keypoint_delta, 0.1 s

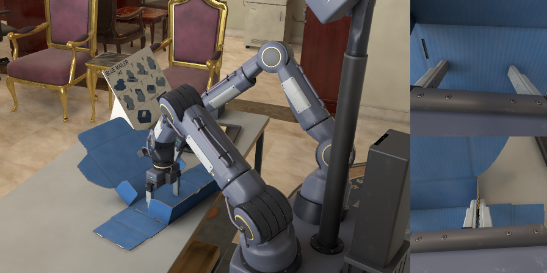R -82 862 1601, -32 91 24, 58 -1 81, 3. L -115 930 1434, 0 100 0, 64 0 77, 110. Base. Camera 945, 1 44 90, 100 -2 0

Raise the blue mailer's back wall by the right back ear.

R525506480492497498496497506 L498509500500501505497500495 B500500500
